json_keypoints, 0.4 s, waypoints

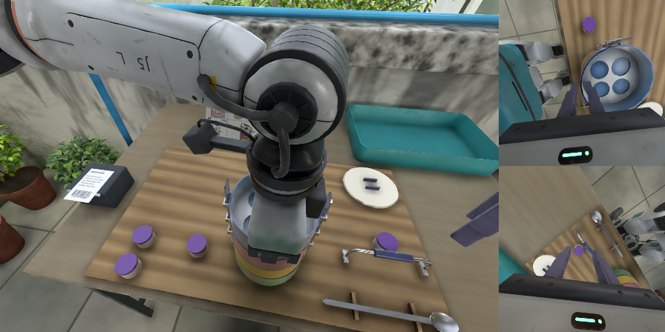R 362 -342 224, 0 0 -100, -67 74 0, 55. L 290 -8 224, 0 0 -100, 100 -5 0, 22. Base. Camera 150 9 548, 69 8 -72, 11 -99 0
{"right": {"points": [362.0, -342.1, 343.8, 387.1, -370.1, 223.7, 336.8, -314.0, 223.8]}, "left": {"points": [289.1, -7.3, 344.2, 310.8, -8.7, 224.3, 268.4, -6.4, 224.1]}, "base": [0.0, 0.0, 0.000]}

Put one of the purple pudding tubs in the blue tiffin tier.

{"right": {"points": [361.7, -342.1, 343.7, 386.8, -370.1, 223.7, 336.5, -314.0, 223.7]}, "left": {"points": [287.4, 23.6, 391.3, 309.2, 21.5, 271.4, 266.9, 24.9, 271.2]}}
